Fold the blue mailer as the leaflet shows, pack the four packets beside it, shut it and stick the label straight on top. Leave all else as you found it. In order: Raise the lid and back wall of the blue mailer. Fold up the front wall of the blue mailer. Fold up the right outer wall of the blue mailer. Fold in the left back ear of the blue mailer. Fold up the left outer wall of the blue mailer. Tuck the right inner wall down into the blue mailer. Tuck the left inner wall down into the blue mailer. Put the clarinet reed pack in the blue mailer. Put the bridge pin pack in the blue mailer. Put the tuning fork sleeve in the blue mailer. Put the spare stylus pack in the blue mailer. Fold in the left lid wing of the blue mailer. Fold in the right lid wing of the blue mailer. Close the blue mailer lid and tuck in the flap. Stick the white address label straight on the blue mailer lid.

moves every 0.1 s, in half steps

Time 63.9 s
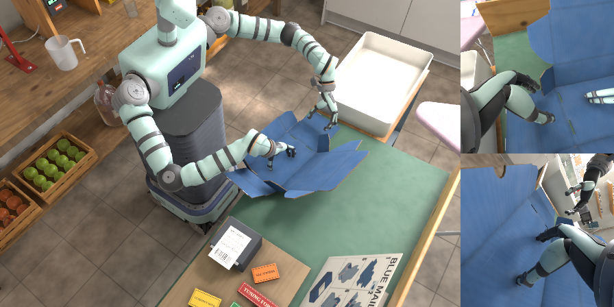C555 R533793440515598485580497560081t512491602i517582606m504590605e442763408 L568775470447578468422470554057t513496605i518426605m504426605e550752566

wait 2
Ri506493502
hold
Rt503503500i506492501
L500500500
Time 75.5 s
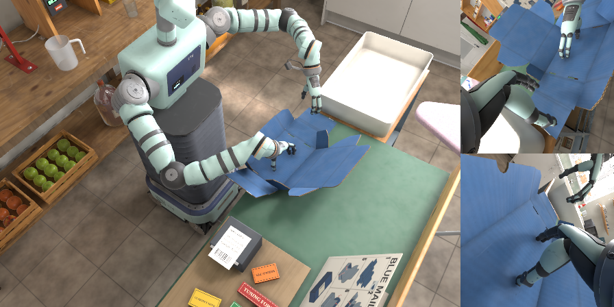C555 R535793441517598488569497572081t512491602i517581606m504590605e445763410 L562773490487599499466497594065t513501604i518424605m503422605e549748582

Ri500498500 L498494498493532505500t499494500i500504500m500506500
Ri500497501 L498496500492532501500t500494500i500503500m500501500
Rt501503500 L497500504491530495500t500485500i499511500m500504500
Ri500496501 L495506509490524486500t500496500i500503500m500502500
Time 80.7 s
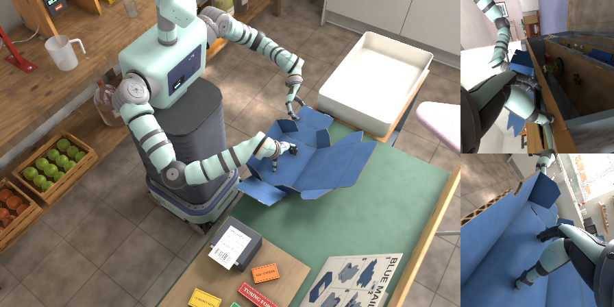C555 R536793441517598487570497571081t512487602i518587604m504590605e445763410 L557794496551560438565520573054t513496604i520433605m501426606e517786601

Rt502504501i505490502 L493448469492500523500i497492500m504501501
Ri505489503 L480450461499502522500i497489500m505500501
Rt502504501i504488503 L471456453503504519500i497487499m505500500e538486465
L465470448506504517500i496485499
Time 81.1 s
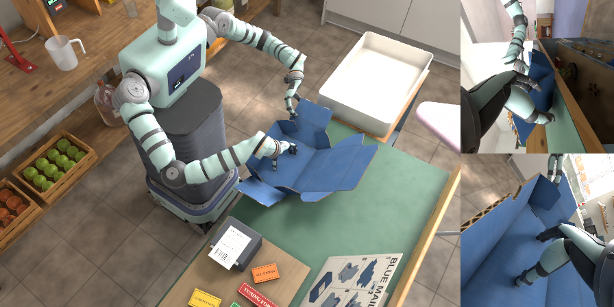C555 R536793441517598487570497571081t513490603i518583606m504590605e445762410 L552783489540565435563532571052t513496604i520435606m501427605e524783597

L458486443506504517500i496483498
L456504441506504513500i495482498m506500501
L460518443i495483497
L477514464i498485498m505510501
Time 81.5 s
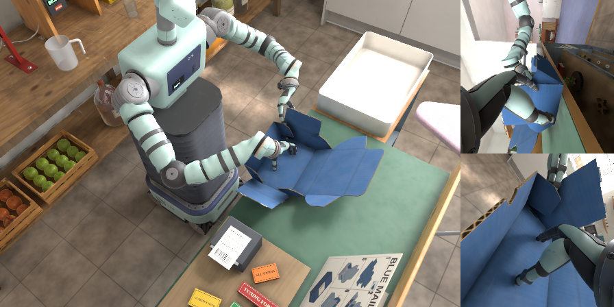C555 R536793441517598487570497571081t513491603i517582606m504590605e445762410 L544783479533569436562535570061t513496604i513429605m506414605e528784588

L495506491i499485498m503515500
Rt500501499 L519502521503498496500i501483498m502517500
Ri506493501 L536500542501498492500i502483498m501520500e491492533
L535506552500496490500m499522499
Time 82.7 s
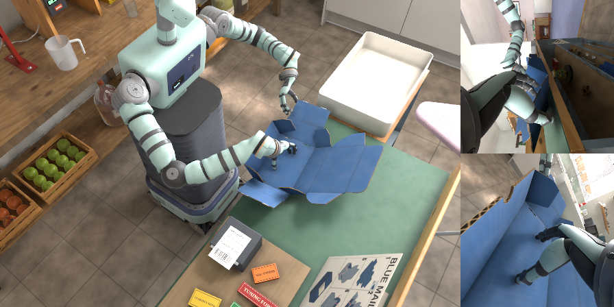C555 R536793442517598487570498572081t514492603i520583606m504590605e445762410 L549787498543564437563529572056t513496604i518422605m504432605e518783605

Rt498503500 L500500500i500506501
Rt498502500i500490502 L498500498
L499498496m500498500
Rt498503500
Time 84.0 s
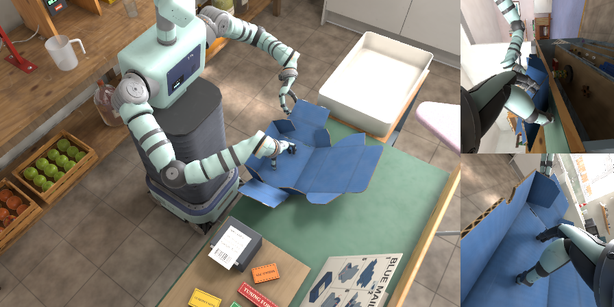C555 R535793442517598487569498572081t513493603i518584606m504590605e445762410 L549787498543564437563529572057t513496604i518426605m504426605e518783604

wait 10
Ri499491501
hold
hold
Rt500502501i499490502
hold
hold
hold
hold
Rt500502500
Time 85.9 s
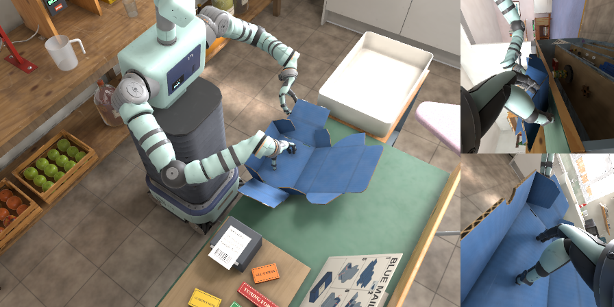C555 R535793442517598487569498572081t513492603i517583606m504590605e445762410 L549787498543564437563529572057t513496604i518426605m504426605e518783604

hold
hold
hold
Rt500503500
hold
hold
hold
Rt501502501
hold
hold
hold
hold
hold
Rt501502500
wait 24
Ri500490501
hold
Rt502502500
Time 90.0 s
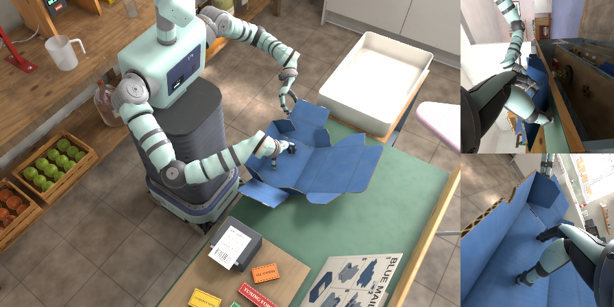C555 R535793442517598487569498572081t513492603i518584605m504590605e445762410 L549787498543564437563529572057t513496604i518426605m504426605e518783604

hold
hold
hold
Ri499490502
hold
hold
Rt501502501
hold
hold
Rt501503500
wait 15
Ri499490502
Rt502502501
hold
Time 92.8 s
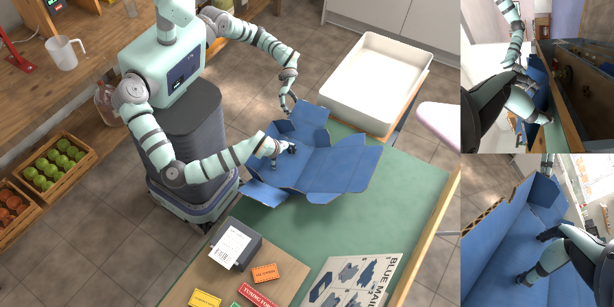C555 R535793442517598487569498573081t513492603i518584606m504590605e445762410 L549787498543564437563529572057t513496604i518426605m504426605e518783604

hold
hold
hold
hold
hold
Rt502502500
hold
hold
hold
hold
Rt503502500
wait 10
L497498504
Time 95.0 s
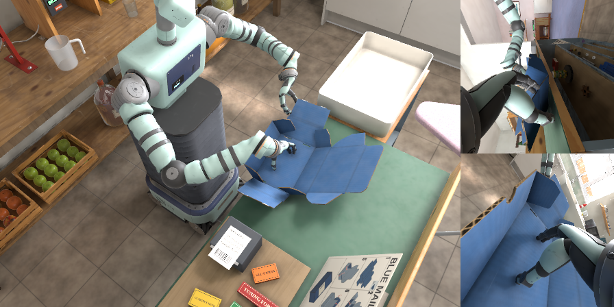C555 R535793442517598487569498573081t513492602i518584606m504590605e445762410 L549787498543564437563529572057t513496604i518426605m504426605e518783604

L485486522502496502500
L474474539505492507500
L478474527510484512500
L487476504514476514500
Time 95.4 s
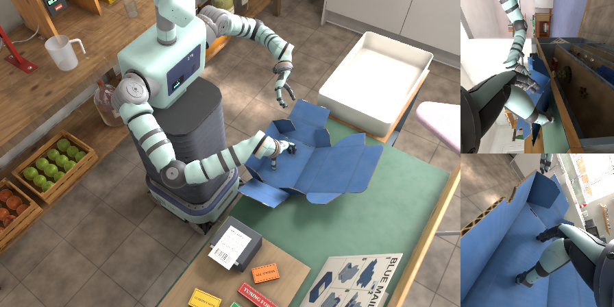C555 R535793442517598487569498573081t513492602i517584606m504590605e445762410 L545783504544569443556528578057t513496604i518426605m504426605e517778611

L493476493516474517500e530482488
Ri499491501 L495478491515474519500
L495478493515472519500
L493476493516472517500
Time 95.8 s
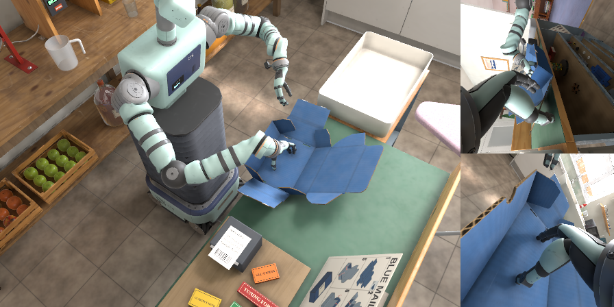C555 R535793442517598487569498573081t513492602i518584605m504590605e445762410 L543778504545580461535524591057t513496604i518426605m504426605e524774608

Ri499490502 L493476493516472517500
L493476493515474519500
L495478493515474519500
L497478491515472519500
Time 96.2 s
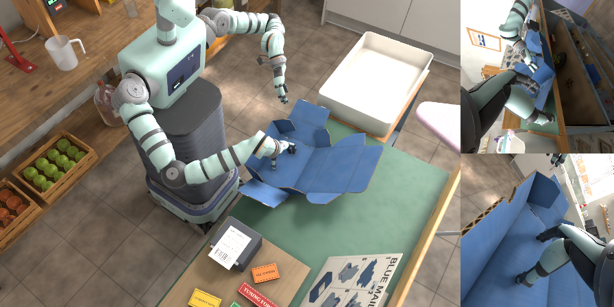C555 R535793442517598487569498573081t513492602i518584606m504590605e445762410 L541774503540589480513516598057t513496604i518426606m504426605e535765601

L501480490513474520500
L508482487511474522500
L517486482509474524500
L524488477504476527500e522484463
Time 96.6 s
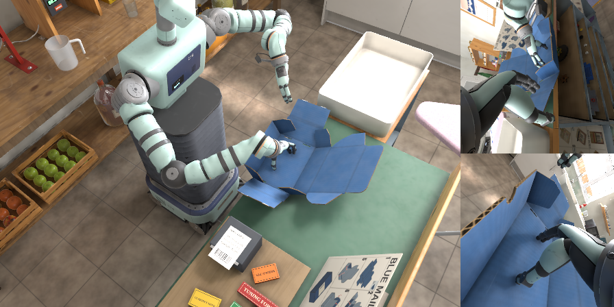C555 R535793442517598487569498573081t513492602i518584606m504590605e445762410 L543770501528596495490507599057t513496604i518426606m504426605e543756593

L526490476502478527500
L526490478502478527500
L528490478504476527500
L528492478504476525500
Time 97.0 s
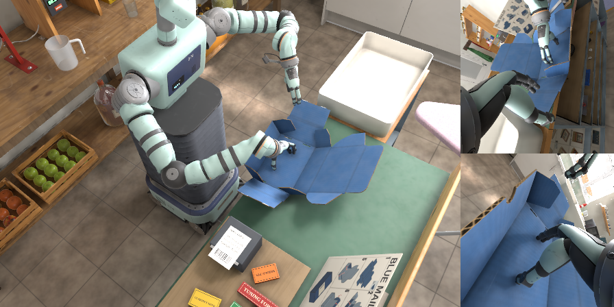C555 R535793442517598487569498573081t514492602i518584606m504590605e445762410 L548768496507600501472501596057t513496604i518426606m504426605e547752586

L526492478502476525500
L526492478502476527500
L528492478502476527500
L528494478502476525500
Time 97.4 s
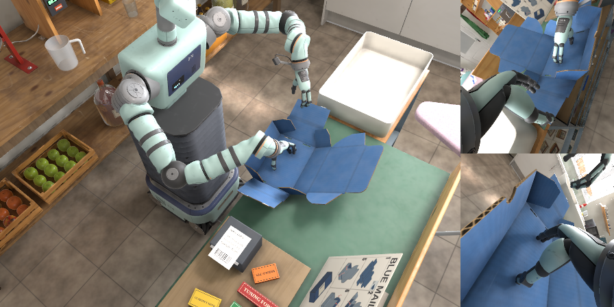C555 R535793442517598487569498573081t514492602i518584606m504590605e445762410 L553767492486599503455491589057t513496604i518426606m504426605e549749580

L528494478502476525500
L528494478502476525500
L528498478500474524500
L528504478497474522500
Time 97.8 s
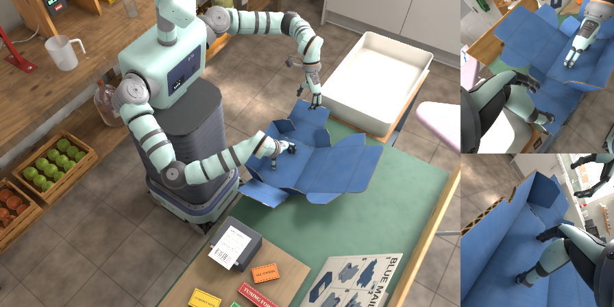C555 R535793442517598487569498573081t514492602i518584606m504590605e445762410 L558766487467594500442480579057t513496604i518426606m504426605e551746574

L530508478493472519500e498516484
L530510478491472519500
Ri498490502 L530514478491472519500
L530514476491470519500
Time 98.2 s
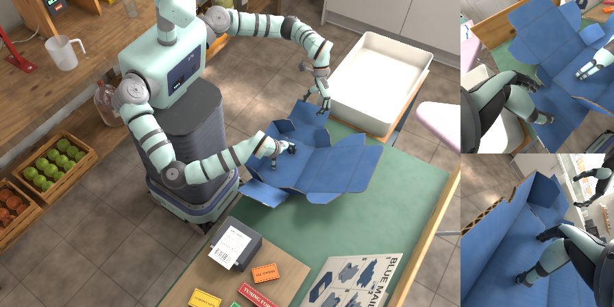C555 R535793442517598487569498573081t513492602i518584606m504590605e445762410 L564768482454588486430474566057t513496604i518426606m504426605e550749571

L530512476491470519500
L528512478493472517500
L528512478493472517500
Ri499491501 L524516475491472519500
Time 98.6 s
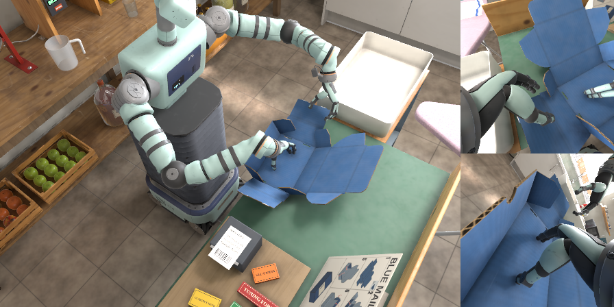C555 R535793442517598487569498573081t513492602i517584606m504590605e445762410 L570771476446579470421466552057t513496604i518426606m504426605e550751568

L510540463487478516500
L489558452486486510500
L470532457490494499500
L458496467496500489500
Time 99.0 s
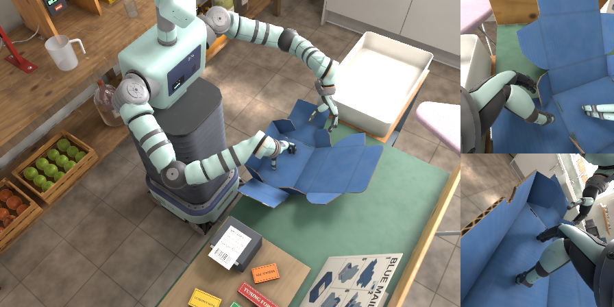C555 R535793442517598487569498573081t514492602i517584605m504590605e445762410 L568779467445572458418464545057t513496604i518426605m504426605e548759564

Ri499490502 L456486469495502479500
L459490465494502473500
L462498458492502471500e489522476
L469508451492502473500
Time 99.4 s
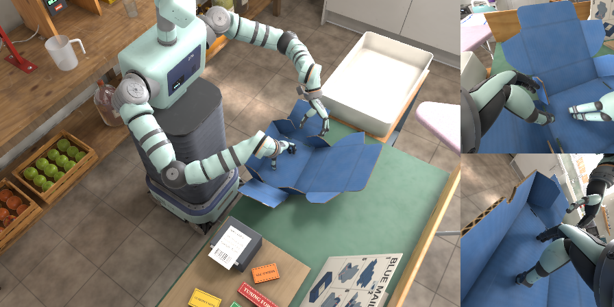C555 R535793442517598487569498573081t514492602i517584605m504590605e445762410 L560777460459579455414482548057t513496604i517426605m504426605e547761561

L480516446495502481500
L490520448
L495516467498500498500
L501504494
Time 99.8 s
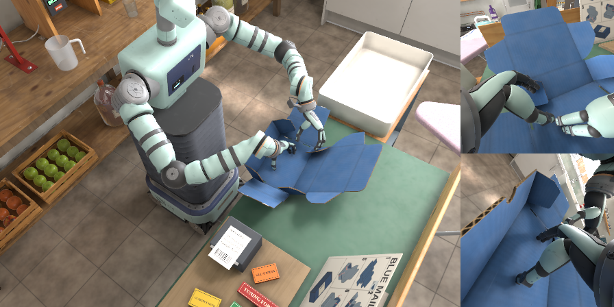C555 R535793442517598487569498573081t514492602i518584605m504590605e445762410 L556780450466581453413491549057t513496604i518426605m504426605e544764553

L509488534
L516478565502500500500
L527484577504500499500
L535490576507502497500
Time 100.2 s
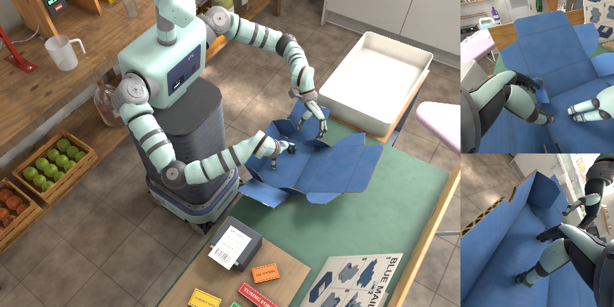C555 R535793442517598487569498573081t513492602i517584605m504590605e445762410 L560777461467582454413492548057t513496604i518426606m504426605e546762564

L529482579507502493500
L516472581508500489500
L510468582510500487500
L512474585510502487500
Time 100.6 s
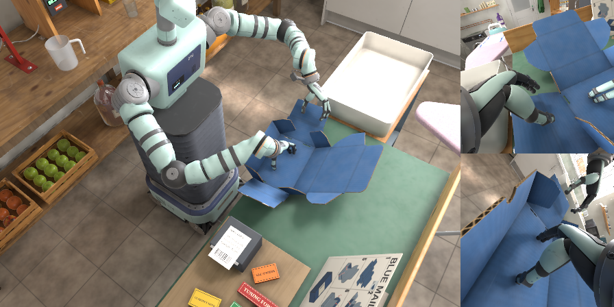C555 R535793442517598487569498573081t513492602i517584605m504590605e445762410 L564772480474587458412496548057t513496604i518426606m504426605e547756580

L512488585510502489500
L510500578510502489500
L507502550507500493500
hold
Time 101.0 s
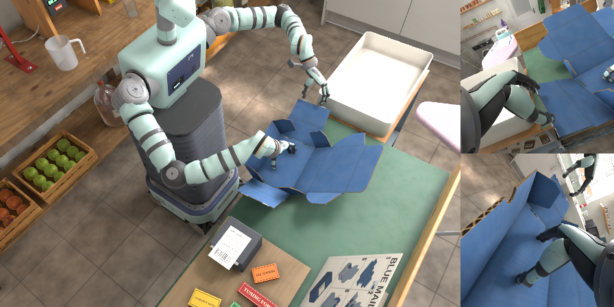C555 R535793442517598487569498573081t513492602i517584605m504590605e445762410 L566771496481591463413501549057t513496604i518426606m504426605e544750594

hold
hold
L502500498
hold
Ri500490502
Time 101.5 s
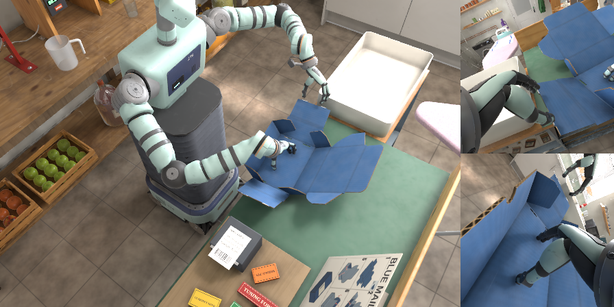C555 R535793442517598487569498573081t514492602i518584606m504590605e445762410 L566771496480591464413500548057t513496604i518426606m504426605e544750594

hold
L500500498
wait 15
Ri499490501
hold
hold
Ri499490502
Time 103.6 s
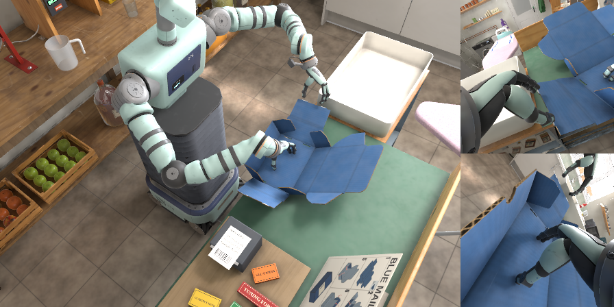C555 R535793442517598487569498573081t514492602i518584605m504590605e445762410 L566771496480591464413500548057t513496604i518426606m504426605e544750594

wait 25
Ri500490502
hold
hold
hold
hold
hold
hold
hold
hold
hold
hold
hold
hold
hold
hold
hold
Ri499490502
hold
hold
hold
Ri499491501
hold
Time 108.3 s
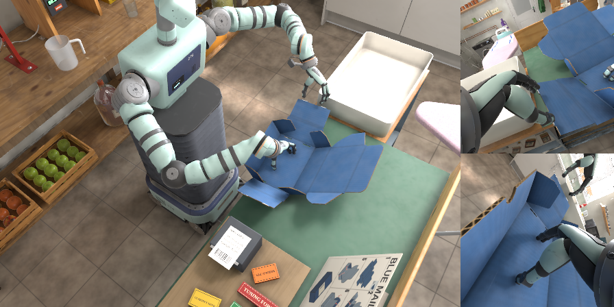C555 R535793442517598487569498573081t514492602i517584606m504590605e445762410 L566771496480591464413500548057t513496604i518426606m504426605e544750594

hold
hold
hold
Ri499490502
hold
hold
hold
Ri500490502
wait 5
L496510512504500499500
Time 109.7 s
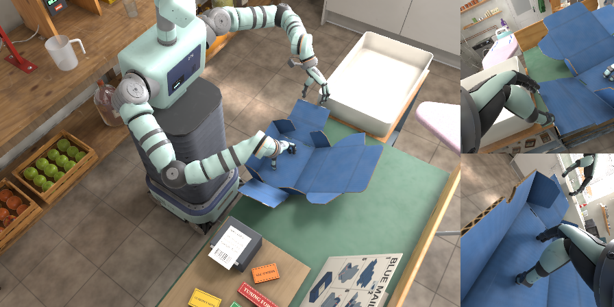C555 R535793442517598487569498573081t514492602i518584606m504590605e445762410 L566771496480591464413500548057t513496604i518426606m504426605e544750594

L492520523509500495500
L492524523509500495500
L493526517507500497500e490514513
L491528503504502499500e494520501
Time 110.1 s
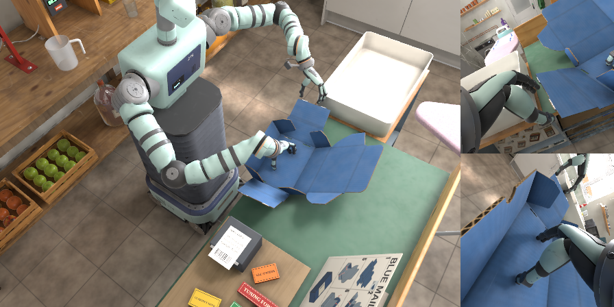C555 R535793442517598487569498572081t514492602i518584606m504590605e445762410 L565777501483594469413500548057t513496604i518426606m504426605e542751598

L492528489500502500500
L492514483487500508500
L491496480476500515500
L491484478471500516500
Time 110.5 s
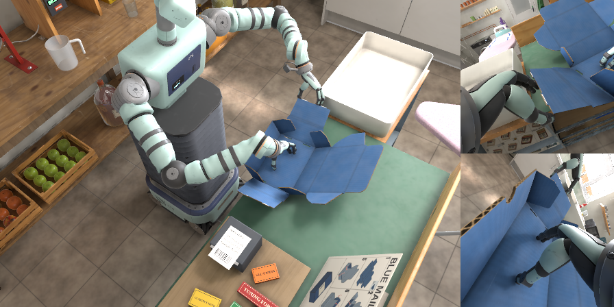C555 R535793442517598487569498572081t514492602i518584606m504590605e445762410 L563780498478589461413500549057t513496604i518426606m504426605e540756598

L492478474469500518500
L488472470469500518500
L487472466469500518500
L484484457474500514500
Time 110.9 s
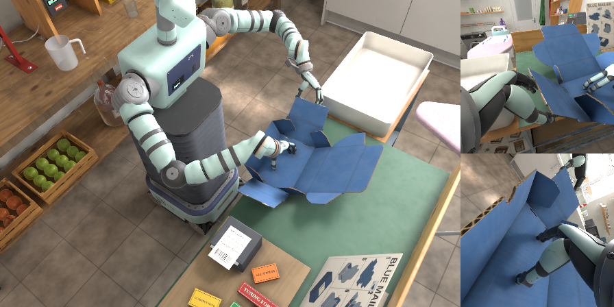C555 R535793442517598487569498572081t514492602i518584606m504590605e445762410 L560774491467574442413500549057t513496604i518426606m504426605e538761598

L483498449480500511500
L484508447487500508500
L482516447
L477520448
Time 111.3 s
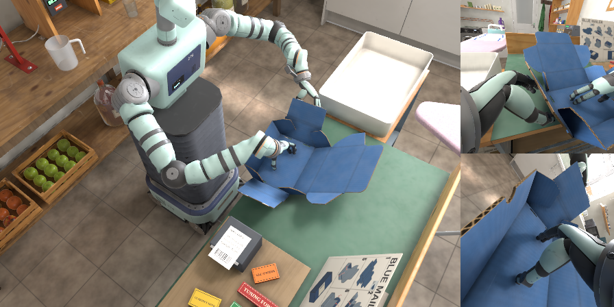C555 R535793442517598487569498572081t514492602i518584606m504590605e445762410 L555775479463566434413500549057t513496604i518426606m504426605e538769589

Ri499490502 L475520450507500497500
L473514449518500491500
L472508447527500484500
L472504445529500482500
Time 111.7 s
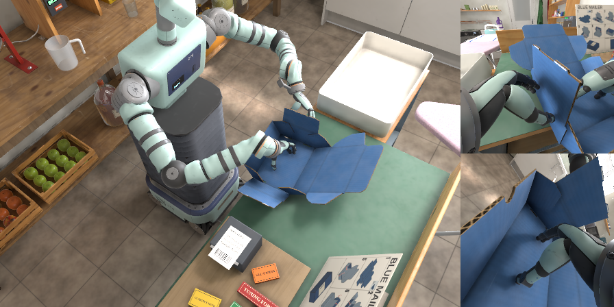C555 R535793442517598487569498573081t514492602i517584606m504590605e445762410 L550779469468575443413500549057t513496604i517426605m504426605e541770576

L473502449529500484500
Ri500491501 L483500467520500491500
L496500489504500499500
Ri500492501 L511498520487502508500i502499500
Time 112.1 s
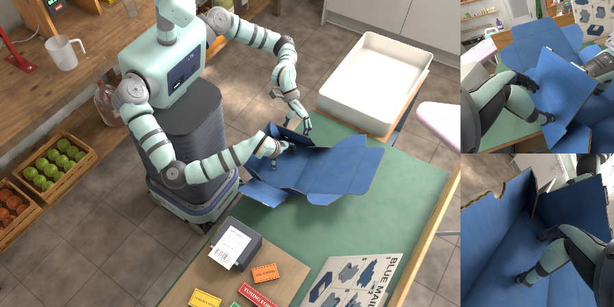C555 R535793442517598487569498573081t514492602i517584605m504590605e445762410 L546779463474584453412500548057t513496604i516426605m504426605e544767565

L527496547474502514500i502499500
Ri500491502 L539498566469502518500i502500500e473524599
Ri499490502 L545498578473500516500e470512603
L547484580489500506500e485480589
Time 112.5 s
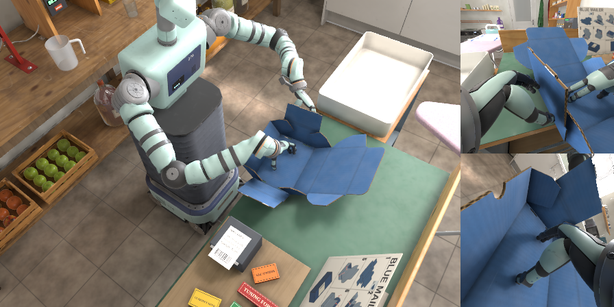C555 R535793442517598487569498572081t514492602i517584605m504590605e445762410 L553778475465570437413500549057t513496604i519425605m504426605e539771584

L541470575507500497500i499500500
Ri500490502 L533460566520500489500
L526458555526500486500
L515472533520500491500
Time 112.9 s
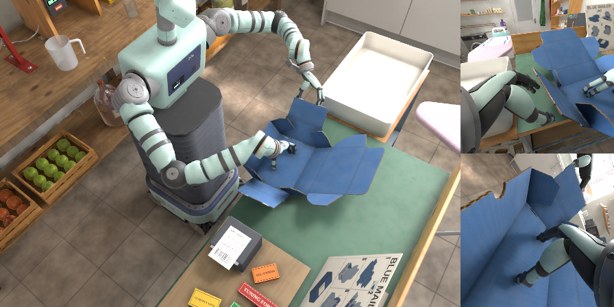C555 R535793442517598487569498573081t514492602i517584606m504590605e445762410 L561771491470579446413501549057t513496604i518425605m504426605e541757596

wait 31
Ri501490502
hold
hold
hold
hold
hold
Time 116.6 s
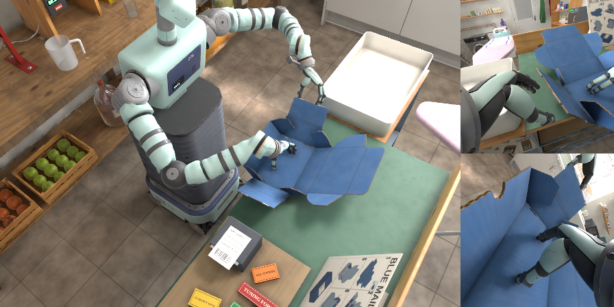C555 R535793442517598487569498572081t514492602i518584606m504590605e445762410 L562770492471581448413500549057t513496604i518425605m504426605e541755597

hold
Ri500490502
hold
hold
hold
hold
Ri500491501
hold
hold
hold
Ri500490502
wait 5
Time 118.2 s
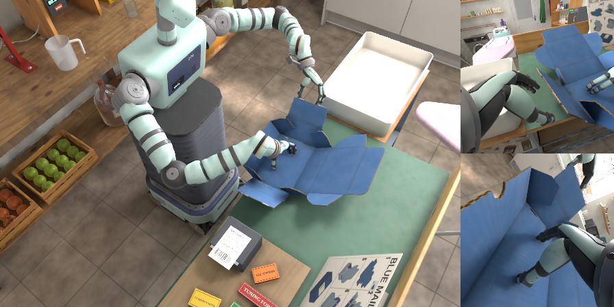C555 R535793442517598487569498572081t514492602i517584605m504590605e445762410 L562770492471581448413500549057t513496604i518425605m504426605e541755597

hold
hold
hold
hold
hold
hold
hold
hold
hold
hold
hold
hold
hold
hold
Ri499490502
hold
hold
hold
hold
Ri500490502
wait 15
Ri501491501
hold
hold
Ri500490502
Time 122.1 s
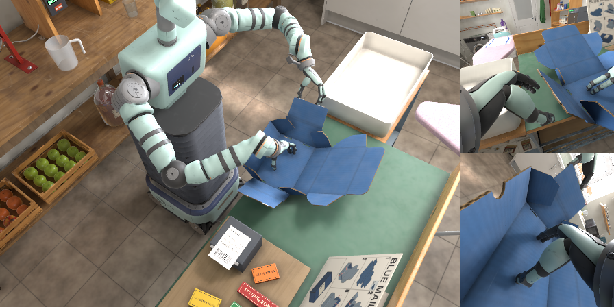C555 R535793442517598487569498572081t514492602i518584605m504590605e445762410 L562770492471581448413500549057t513496604i518425605m504426605e541755597

hold
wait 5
R496482487497504504500 L499464506t500505500i500495500m500495500
R493442479497506504500 L496430514t500510500i500490500m500489500
R491412480498506502500t499498501i500501500 L482426513502500500500t500514499i500489500m500485500
